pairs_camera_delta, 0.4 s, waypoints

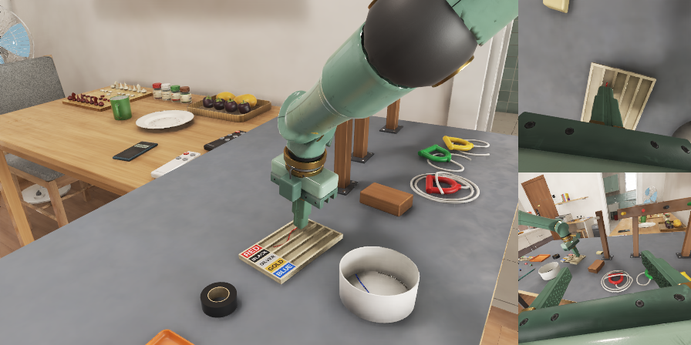R 607 -159 711, -95 0 30, 27 -47 84, 110. L 77 87 745, 1 81 59, 70 41 -58, 0. Camera 1235, -5 -90 -43

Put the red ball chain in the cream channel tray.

R: position x=+0 y=+0 z=+0 | L: position x=+5 y=+2 z=+7 rotation rx=-1.0 ry=+0.2 rz=-0.3
